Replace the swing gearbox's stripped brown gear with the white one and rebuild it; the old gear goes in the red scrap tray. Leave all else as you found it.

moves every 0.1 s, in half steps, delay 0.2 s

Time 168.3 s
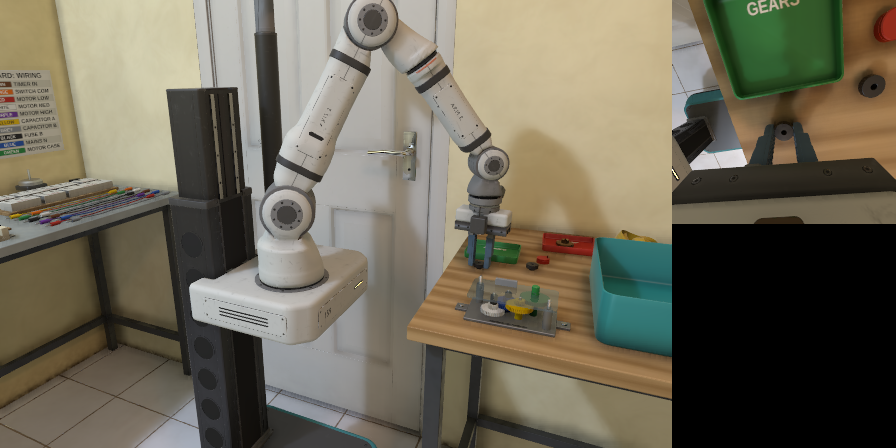C517 R579602495500600501585500448023e518475493

R498448492500448500500
R491428473500436500500
R485422450502434499500
R478440423502434499500
R473466404500432500500
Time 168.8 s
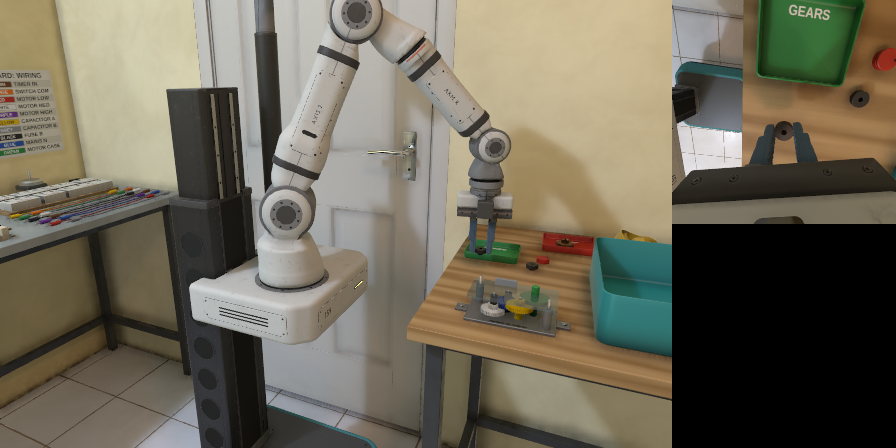C517 R577588490500600501599500488023e507471491

R470488394500432500500
R468498393499434498500
R468500395498434499500
R470502402498432499500
R478510423498432501500
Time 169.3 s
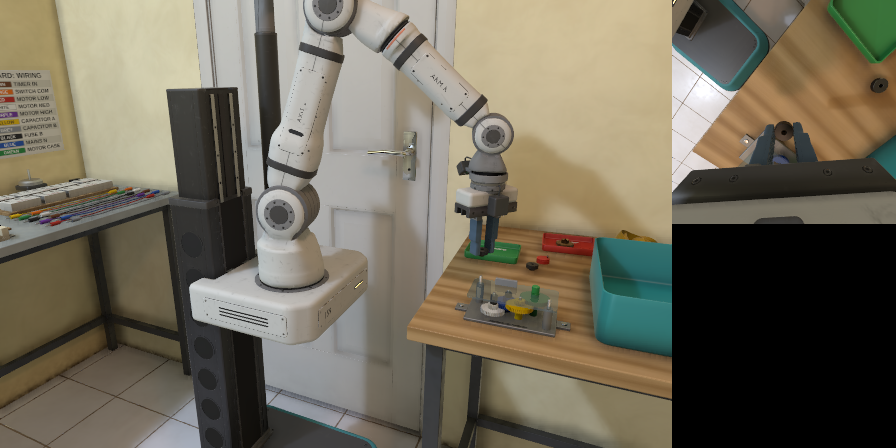C517 R569584463500600501588499548023e500469484

R484516448500438500500
R494512477500460500500
R498504492
hold
hold
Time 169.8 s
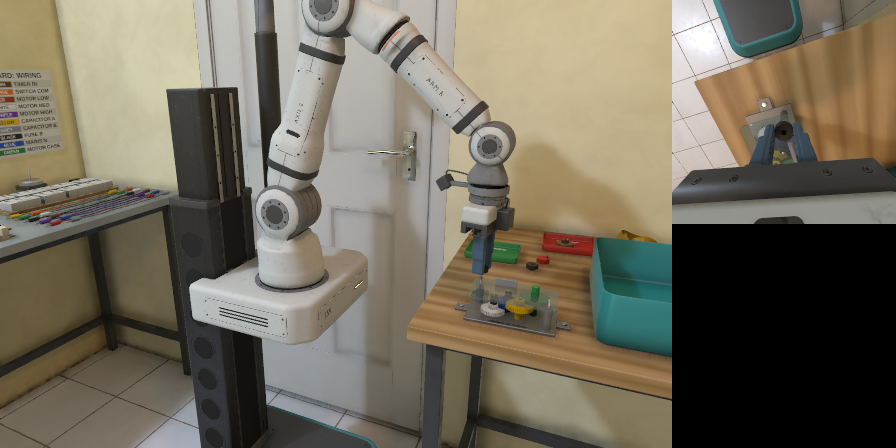C517 R566586451500600501560499580023e501470480

R501508502
R501514502498500501500
R501518502
R500516500500508500500
R500510500500546500500
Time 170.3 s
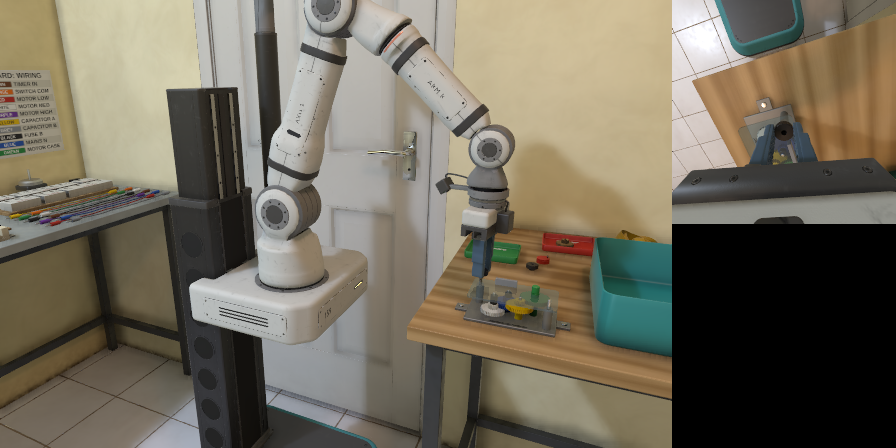C517 R566589451500600500560500580023e502470480

R500504500500588500500
R500504500500610500500
R500504500500614500500
R500504500500614500500
R500504500498616501500
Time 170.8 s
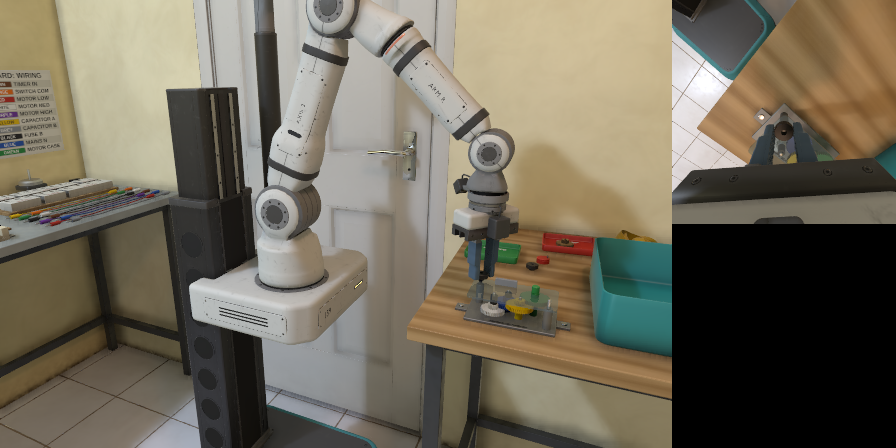C517 R566589451500600500598500519023e503470479

R500504500499616502500
R500504500500614500500
R500504500500614500500
R500504500501616502500
R500504500501616502500
